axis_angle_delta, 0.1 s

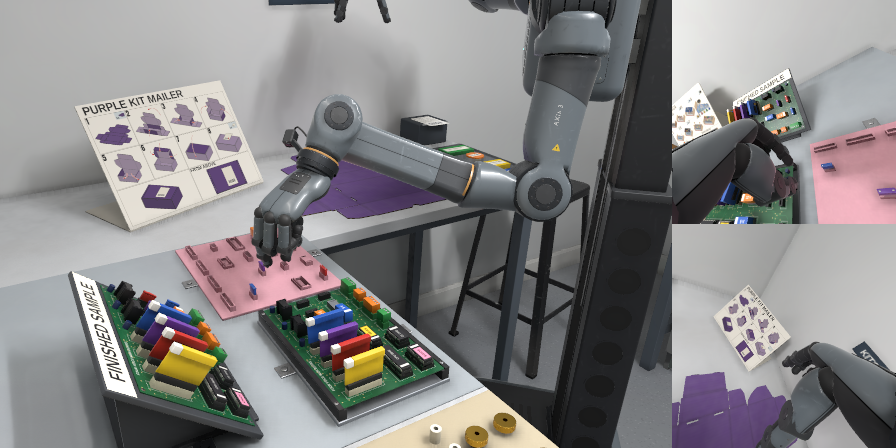R 507 -197 1239, 0 0 -100, 100 0 0, 96, tips 17 -13 122, 29 106 123, 6 107 125, -18 107 121. L 460 504 945, 6 4 -100, -35 -94 -5, 6, tips 17 -30 124, 25 -62 125, 6 -44 75, -13 -41 66. Base. Camera 159 1225 1342, 26 -88 -41, -96 -28 0

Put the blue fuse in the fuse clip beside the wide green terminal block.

right position: 0.0 0.0 0.0
left position: 2.4 -0.7 -1.0; rotation: 0.06 -0.21 0.98 4.6; gripper: 0.2; thumb: 0.0 -0.2 -0.1; index: -0.1 0.5 -0.1; middle: 0.0 0.0 0.0; ring: 0.0 0.0 0.0
base: 0.0 0.0 0.0
